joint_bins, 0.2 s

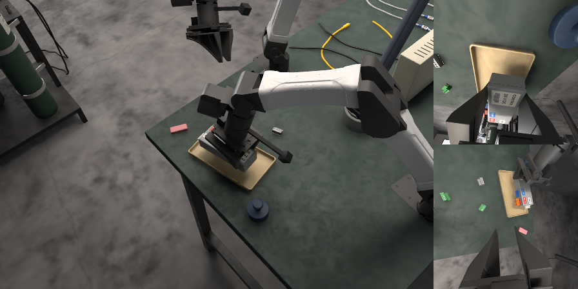R joints -30 -16 117 79 52 34, 264 -275 179, 32 53 -79, 81 28 51, 34. L joints 48 38 67 60 84 -24, 363 -45 58, 9 -26 -96, 96 29 0, 56. Camera 644 444 873, -24 -55 -80, -85 52 -10

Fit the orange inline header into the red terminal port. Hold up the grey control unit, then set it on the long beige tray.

128 128 128 128 128 128 116 128 132 131 119 127 129 155
